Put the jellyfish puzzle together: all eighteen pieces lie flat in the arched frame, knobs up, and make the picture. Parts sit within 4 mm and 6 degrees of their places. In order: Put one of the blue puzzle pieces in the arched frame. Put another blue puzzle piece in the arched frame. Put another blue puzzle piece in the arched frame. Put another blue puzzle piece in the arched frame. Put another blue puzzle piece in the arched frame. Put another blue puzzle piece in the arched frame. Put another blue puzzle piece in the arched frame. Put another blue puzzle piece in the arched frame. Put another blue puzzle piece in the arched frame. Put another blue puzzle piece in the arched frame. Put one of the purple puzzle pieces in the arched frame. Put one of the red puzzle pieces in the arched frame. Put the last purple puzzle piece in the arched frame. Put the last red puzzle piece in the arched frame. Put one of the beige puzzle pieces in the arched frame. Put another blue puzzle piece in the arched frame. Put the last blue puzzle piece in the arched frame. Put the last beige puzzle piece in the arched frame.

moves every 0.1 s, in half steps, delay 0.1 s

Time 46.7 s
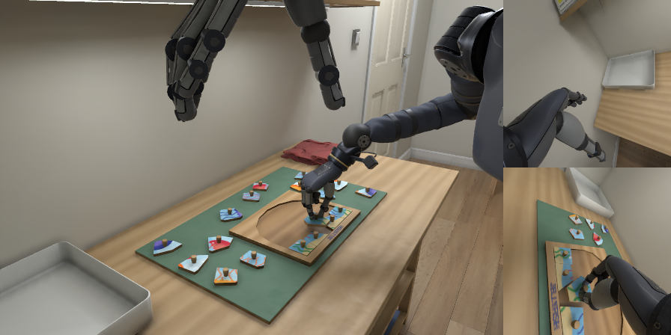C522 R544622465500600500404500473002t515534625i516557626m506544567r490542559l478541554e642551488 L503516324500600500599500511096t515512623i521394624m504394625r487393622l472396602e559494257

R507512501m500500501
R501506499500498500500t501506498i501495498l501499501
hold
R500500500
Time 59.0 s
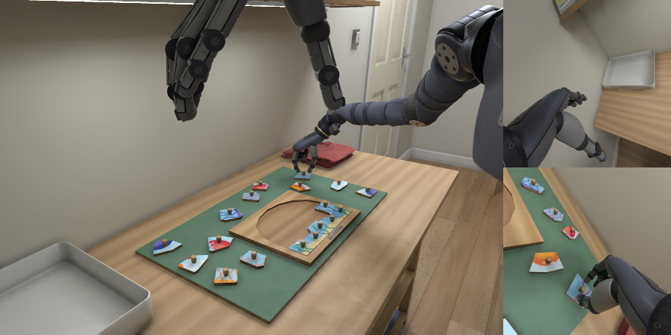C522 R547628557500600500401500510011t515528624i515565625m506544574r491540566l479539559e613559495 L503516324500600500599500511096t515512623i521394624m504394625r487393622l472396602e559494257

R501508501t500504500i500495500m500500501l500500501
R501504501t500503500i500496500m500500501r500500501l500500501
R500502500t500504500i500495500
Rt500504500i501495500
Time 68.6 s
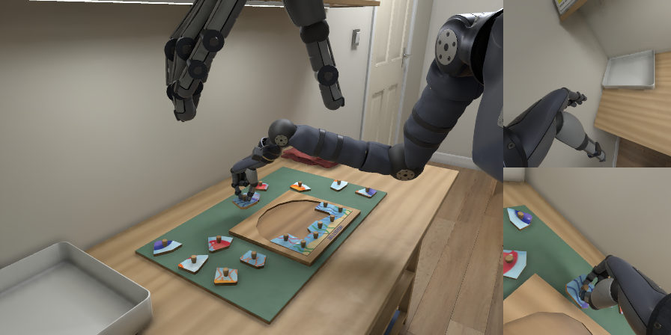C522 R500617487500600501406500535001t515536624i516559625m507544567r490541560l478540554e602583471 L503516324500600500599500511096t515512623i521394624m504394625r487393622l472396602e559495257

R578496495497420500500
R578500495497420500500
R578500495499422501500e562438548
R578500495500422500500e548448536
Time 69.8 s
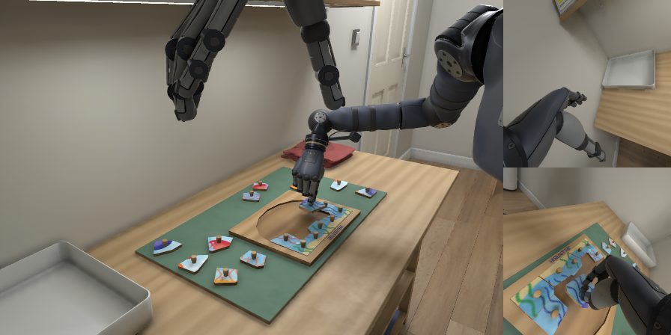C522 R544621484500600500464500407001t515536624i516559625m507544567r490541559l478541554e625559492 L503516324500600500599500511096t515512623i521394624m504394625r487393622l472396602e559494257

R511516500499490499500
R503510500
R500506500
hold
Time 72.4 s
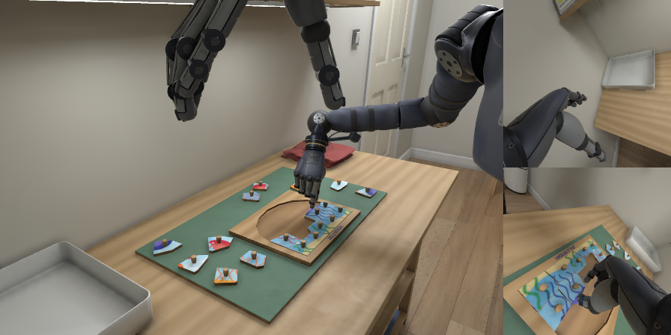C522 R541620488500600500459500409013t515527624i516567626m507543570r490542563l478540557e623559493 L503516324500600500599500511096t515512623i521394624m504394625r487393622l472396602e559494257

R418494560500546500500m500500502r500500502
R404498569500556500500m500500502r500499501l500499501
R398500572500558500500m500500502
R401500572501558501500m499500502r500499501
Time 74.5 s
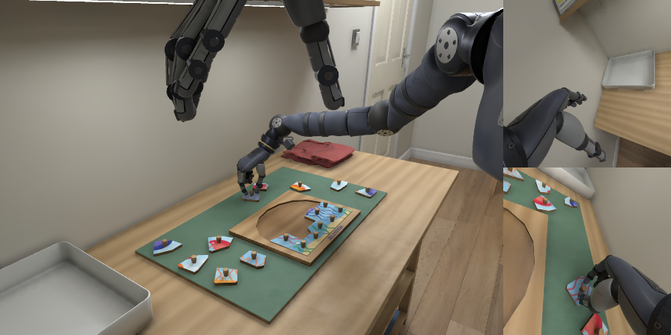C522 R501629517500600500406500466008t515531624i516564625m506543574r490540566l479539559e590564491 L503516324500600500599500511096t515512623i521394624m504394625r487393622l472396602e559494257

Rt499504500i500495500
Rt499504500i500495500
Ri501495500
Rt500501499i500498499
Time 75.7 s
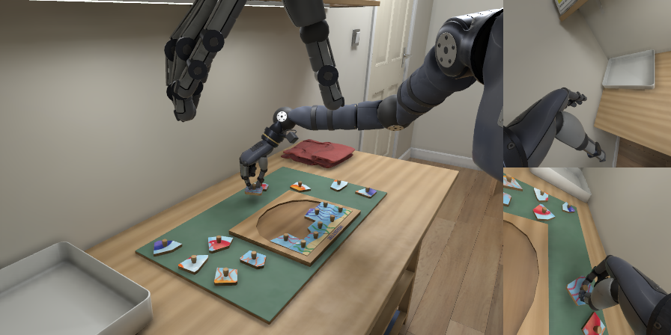C522 R504620510500600501404501474002t515534624i516558626m506543569r490540561l479540555e603561495 L503516324500600500599500511096t515512623i521394624m504394625r487393622l472396602e559494257

R550486404499526501500m500501498
R554492400497528500500
R554496400499528499500e567540453
R551500400500528500500
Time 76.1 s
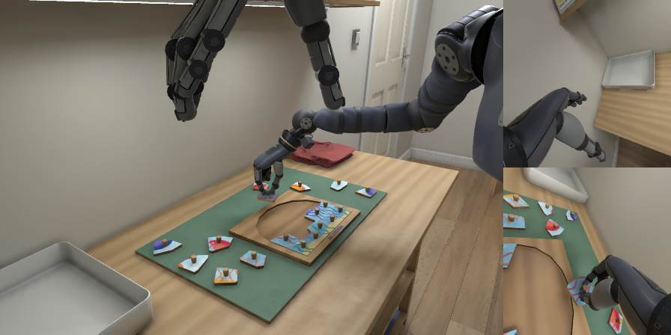C522 R516617489500600501400500493002t515534624i516558626m506544567r490541560l479541554e621566488 L503516324500600500599500511096t515512623i521394624m504394625r487393622l472396602e559495257

R550502402500528500500
R546506412499526499500
R539514425499522499500
R531522442500516500500
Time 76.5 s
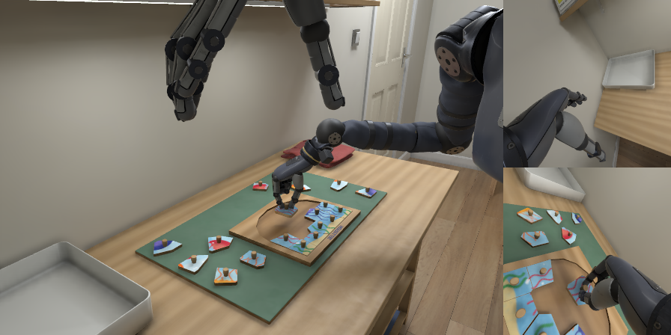C522 R526618469500600500401500514002t515534624i516558626m506545567r490541560l479541554e631576473 L503516324500600500599500511096t515512623i521394624m504394625r487393622l472396602e559495257

R522524458500510500500
R512522475500506500500
R505518488
R503512494
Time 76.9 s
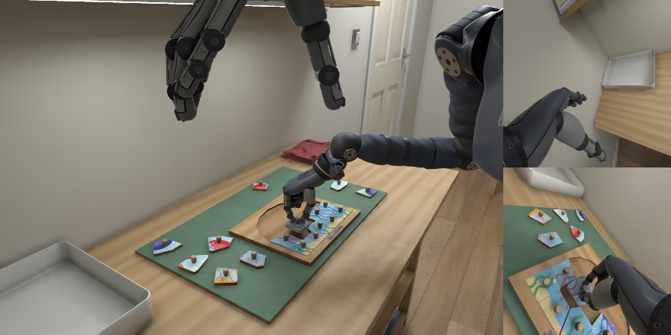C522 R530623461500600500402500521002t515534624i516558626m506545567r490541560l479541554e634579465 L503516324500600500599500511096t515512623i521394624m504394625r487393622l472396602e559495257

R501506499
hold
hold
hold
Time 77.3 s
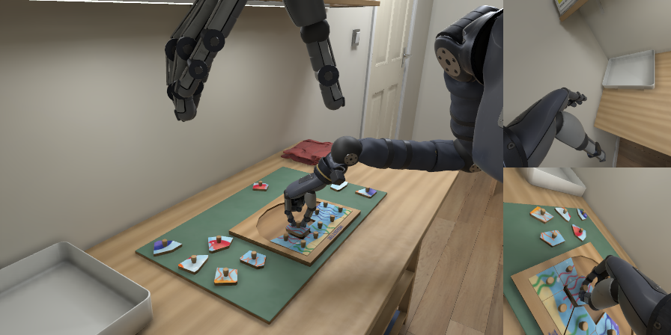C522 R531624461500600500402500521002t515534624i516558626m506545567r490541560l479541554e634579465 L503516324500600500599500511096t515512623i521394624m504394625r487393622l472396602e559495257

R501502501500502500500
R501506501
R501510501500502500500
R501512501
R503510497
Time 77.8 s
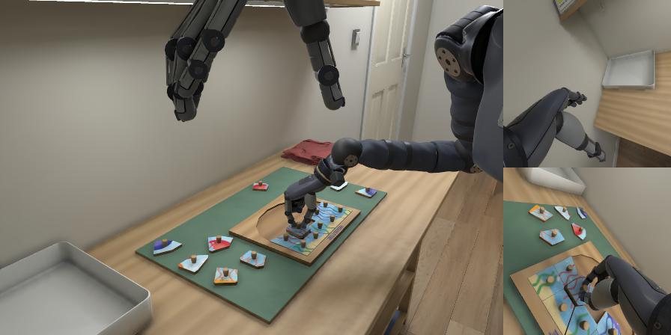C522 R531626461500600500402500522002t515534624i516558626m506545567r490541560l479541554e635580464 L503516324500600500599500511096t515512623i521394624m504394625r487393622l472396602e559495257

R503508494t500504499i500496499r500501499
R503506497t500501500i500499500r500500499
R500504500t500499500i500501500r500499500
Rt500498500i500502500r500500501
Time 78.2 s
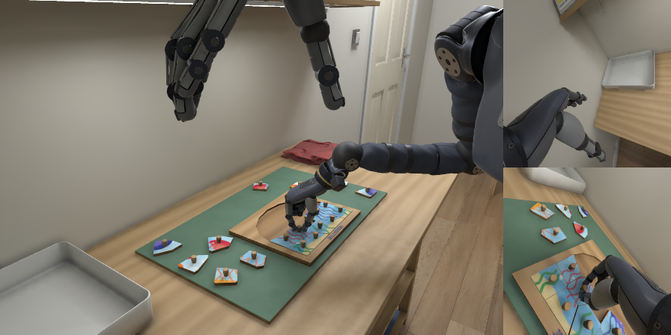C522 R531627461500600501402500522003t515534625i516559626m506545567r490541559l479541554e635580463 L503516324500600500599500511096t515512623i521394624m504394625r487393622l472396602e559495257

Rt500497500i500503500
Rt500497500i499504500
Rt500497500
Ri499504500
R500498500t501496500i500506500m500500501l500500501
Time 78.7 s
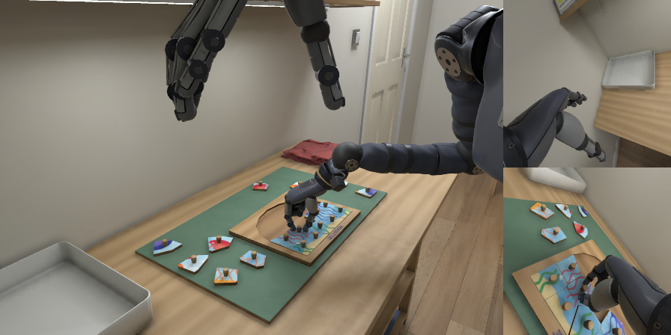C522 R531628461500600500402500522008t515530624i515562625m506545567r490541560l479541554e635580463 L503516324500600500599500511096t515512623i521394624m504394625r487393622l472396602e559495257

R500488500t501496500i500507500m500499503r500500502l500499502
R499476499t500498500i500504500m500499505r500498503l500498503
R491466492500494500500i499500500m500499505r500498503l500498503
R481464482500484500500r500499503l501499503
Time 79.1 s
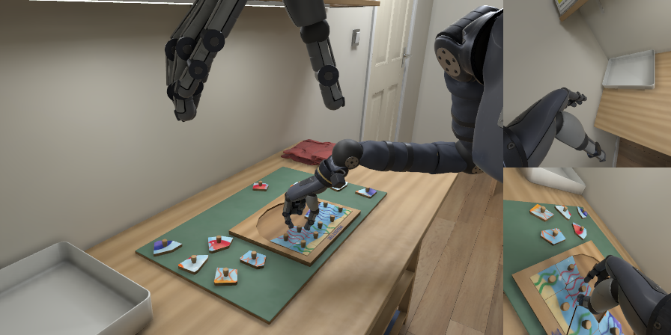C522 R531624460500600500402500522014t515527624i515568625m506543571r491540562l478539556e634580465 L503516324500600500599500511096t515512623i521394624m504394625r487393622l472396602e559495257

R463474466500470500500i500498500m500500502
R444488451499458499500m500500502
R427494438499448499500r500501501l500500501
R421498430500440500500r500501501l500500501
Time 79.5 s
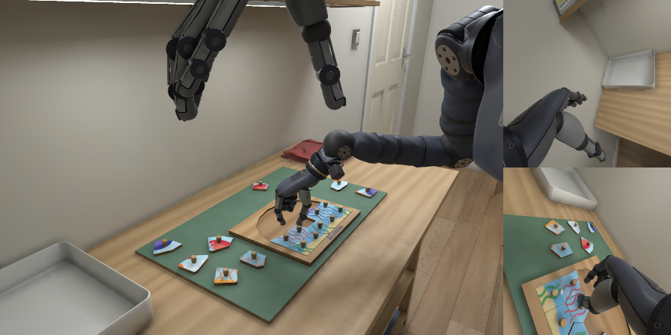C522 R521619452500600500400500496013t515527624i515566626m506543574r491540565l479539558e619579475 L503516324500600500599500511096t515512623i521394624m504394625r487393622l472396602e559495257

R423500433500442500500
R432502441499450501500
R450508454499460501500
R465518468499472501500
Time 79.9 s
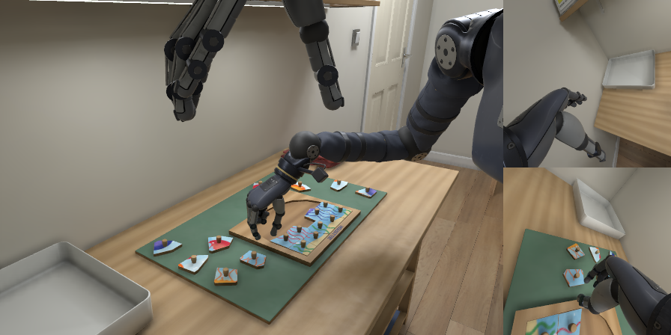C522 R506620438500600501410501457013t515527624i515566626m506543574r491540566l479539559e599577480 L503516324500600500599500511096t515512623i521394624m504394625r487393622l472396602e559495257

R478520480497484500500
R490516488497492500500
R496510496
R500508500
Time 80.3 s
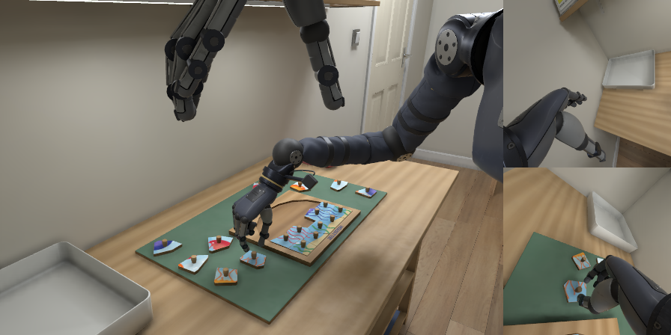C522 R502624434500600500415500447013t515527624i515566626m506543574r491540566l479539559e594578479 L503516324500600500599500511096t515512623i521394624m504394625r487393622l472396602e559495257

hold
hold
hold
R501510499t500501500
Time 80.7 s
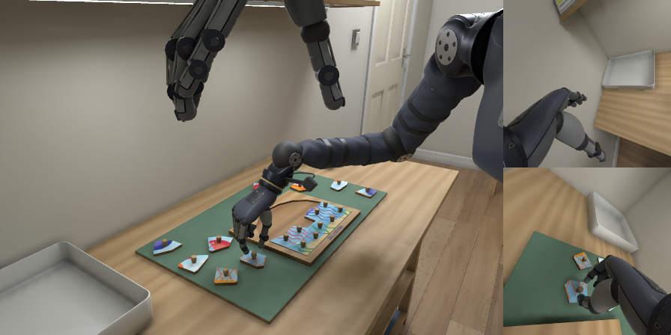C522 R502624434500600500415500447013t515527624i515566626m506543574r491540566l479539559e594578479 L503516324500600500599500511096t515512623i521394624m504394625r487393622l472396602e559495257

R501522499i500499500
R501522499t500506499i500494499m500501499r499500499l500500499
R500516500t500503500i500496500m500501500r499500500l500500501
R500508500t500505500i500495500
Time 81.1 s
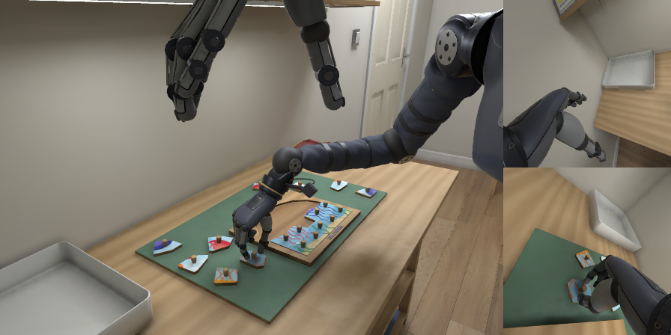C522 R502628434500600500415500447007t515531624i515562625m506544573r490540565l479539559e595579477 L503516324500600500599500511096t515512623i521394624m504394625r487393622l472396602e559495257

R500504500i500496500m500500501r500500501l500500501
Rt500504500i501495500
Rt500504500i501495500
Rt499500500
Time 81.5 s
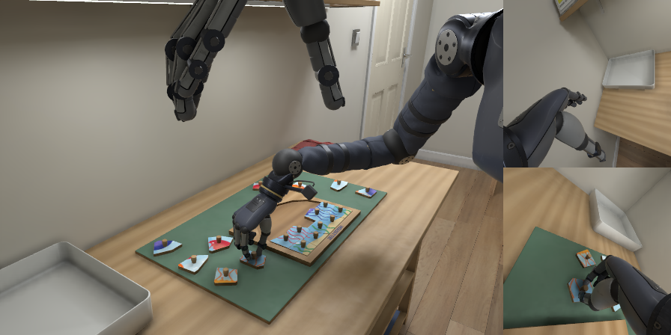C522 R502629434500600500415500447003t515533625i516559626m506544574r490540566l479539560e595579477 L503516324500600500599500511096t515512623i521394624m504394625r487393622l472396602e559495257

Rt500504499i500496499m500500499r500500499l500500499
R501498501t500506498i500495498m500500497r500500497l501500497
R501488501t501509498i501494498e501500499
R501476501t501508498m500500497r500500497
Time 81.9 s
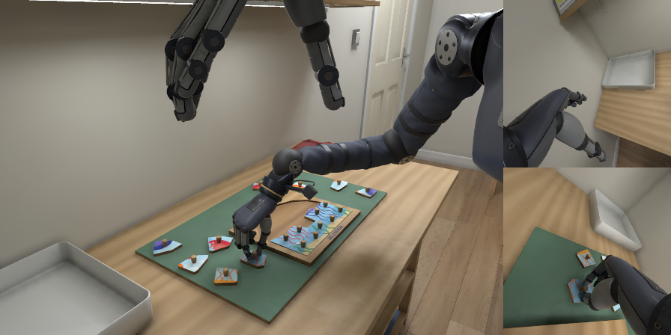C522 R502628434500600500415500447002t515534624i516558626m506544572r490540564l479539558e595579477 L503516324500600500599500511096t515512623i521394624m504394625r487393622l472396602e559495257

R505466507500508500500m500500497r500500497l500500497
R512462516500520500500i501493498m500500497
R525466529500538500500
R539472544500554500500m500500497r500501498l500501499
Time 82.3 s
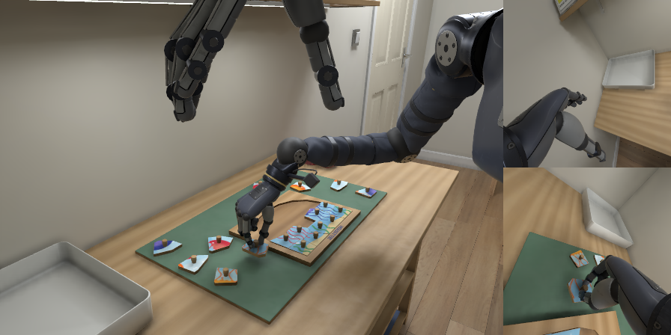C522 R505621438500600500408500461002t515535624i516558626m506544569r490540561l479539555e600578478 L503516324500600500599500511096t515512623i521394624m504394625r487393622l472396602e559495257

R551478557500570500500e579524461
R557486565500582500500
R560494568501586499500
R558498570501586499500
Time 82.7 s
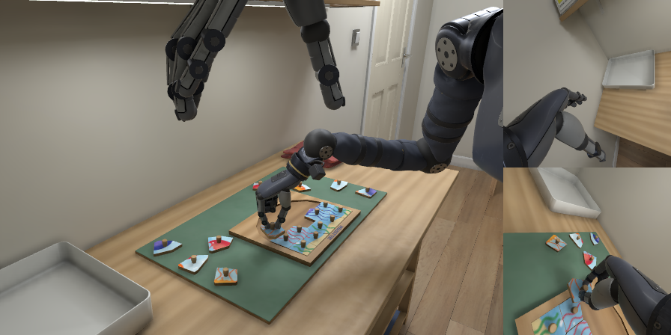C522 R516617451500600499402500518002t515535624i516558626m506544567r490541560l478540554e617584467 L503516324500600500599500511096t515512623i521394624m504394625r487393622l472396602e559495257

R560502571503588500500
R558504570501586499500
R554508563501578499500e514520434
R546516553501568499500e507508471
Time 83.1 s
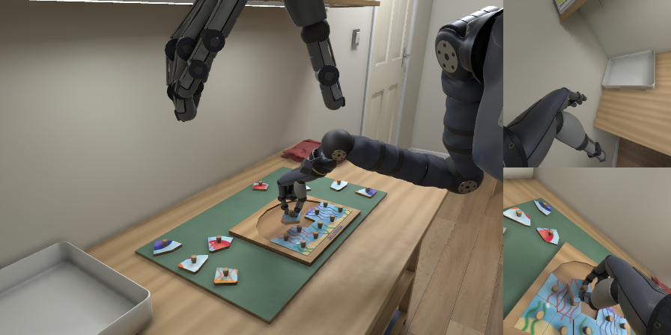C522 R529618466499600499431500572002t515535624i516558626m506544567r490541560l478540554e625589451 L503516324500600500599500511096t515512623i521394624m504394625r487393622l472396602e559495257

R536522541501552499500e504502487
R524524530501538499500e499504483
R514522518501522499500e498502490
R506518508501510499500e502498504
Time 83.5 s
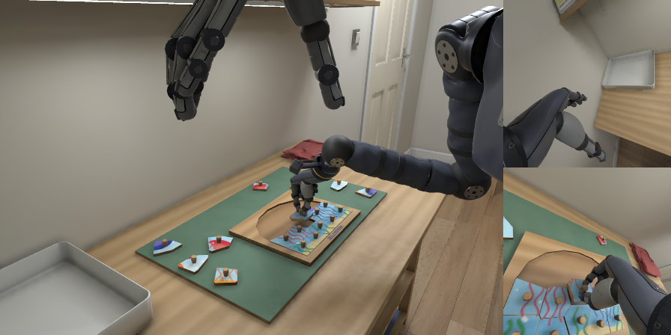C522 R535622473500600500456500590002t515535624i516558626m506544567r490541560l478540554e626590448 L503516324500600500599500511096t515512623i521394624m504394625r487393622l472396602e559494257

R503512503501504499500e502498507
R501506501
hold
hold
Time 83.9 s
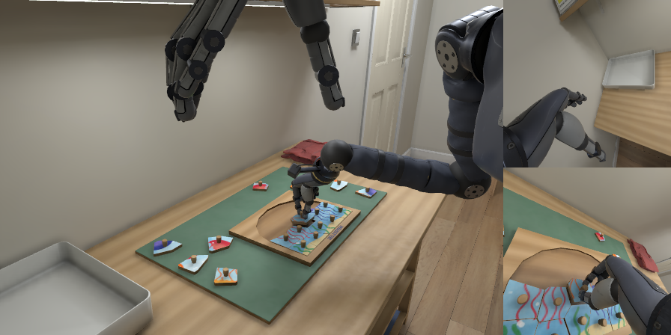C522 R535624474500600500457500590002t515535624i516558626m506544567r490541560l478540554e626589449 L503516324500600500599500511096t515512623i521394624m504394625r487393622l472396602e559494257

hold
R501504499500502500500
R503506500500506500500
R501510501
R500512500
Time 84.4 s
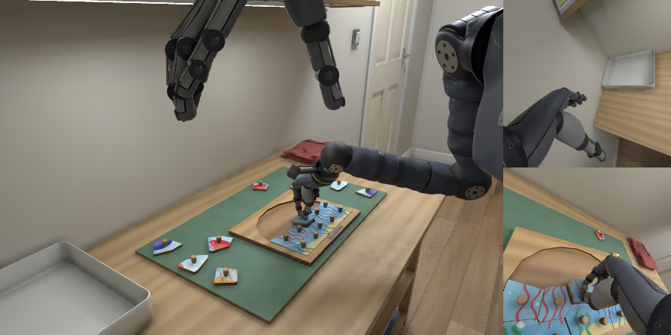C522 R535625474500600500460500592002t515535624i516558626m506544567r490541560l478540554e626590448 L503516324500600500599500511096t515512623i521394624m504394625r487393622l472396602e559494257

R501510499e506496508
R506508497t501505499i500495499l500501499e509492517
R506506500t500502500i500498500l500501500
R503504500t500499500i500501500l500499500
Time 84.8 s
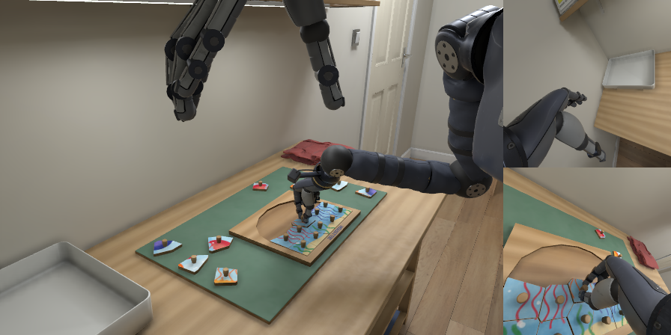C522 R536627473500600500460500592002t515534625i516558626m507544567r490541559l478541554e627589450 L503516324500600500599500511096t515512623i521394624m504394625r487393622l472396602e559494257

R500502500t500498500i500502500l500499501
Rt500497499i500504499
Rt500496500i500505500
Rt500497500
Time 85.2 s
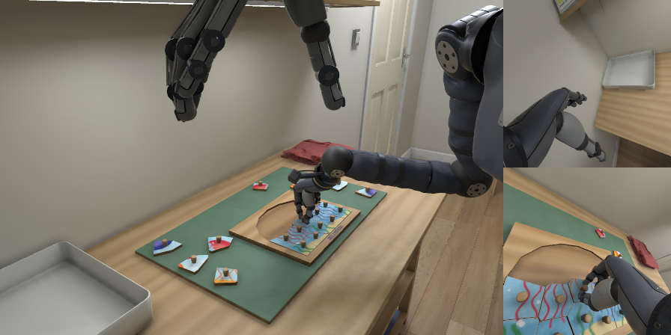C522 R536628473500600500460500592006t515531624i516561625m507544567r490541559l478540554e627589450 L503516324500600500599500511096t515512623i521394624m504394625r487393622l472396602e559494257

R500498500t500497500i499507500m500500501r500500501
R500488500t500496500i499507500m500500502r500500502l501500502
R497476500t500497500l501499503
R487466496500498500500t500499500i499500500m500500502r500500502
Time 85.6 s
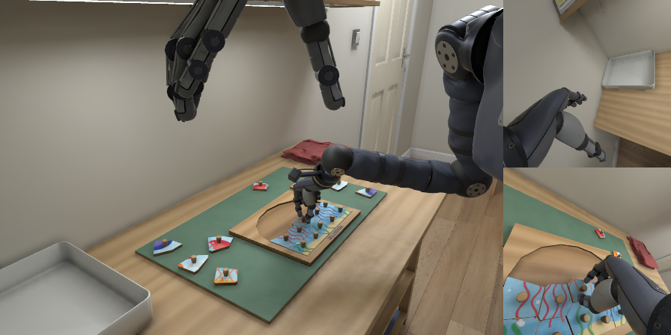C522 R536625473500600500460500592014t515527624i515568626m507544568r490541561l479539556e626589450 L503516324500600500599500511096t515512623i521394624m504394625r487393622l472396602e559494257

R474464493500496500500m500500502r500500502l500500502
R450474487500494500500i500498500m500500502r500500502l500500502
R427486479500490500500m500500502r500500502
R405494473500488500500m500500502r500500502e410512510
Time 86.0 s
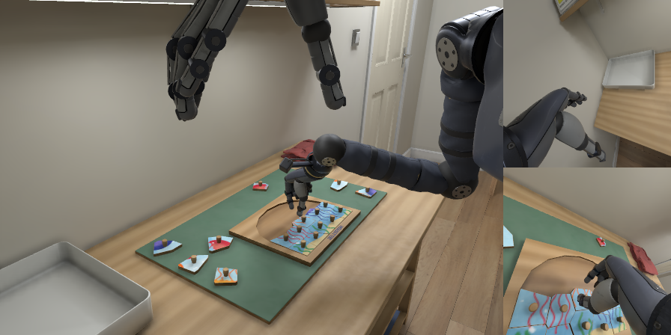C522 R526619470500600500455500589013t515527624i515567626m507544570r490541564l478539559e615591451 L503516324500600500599500511096t515512623i521394624m504394625r487393622l472396602e559494257

R392498469500486500500m500500502l500500501
R388500468500486500500m500500502r500500502
R388500468499486501500m500500502r500499501
R387498467499484501500m499500502
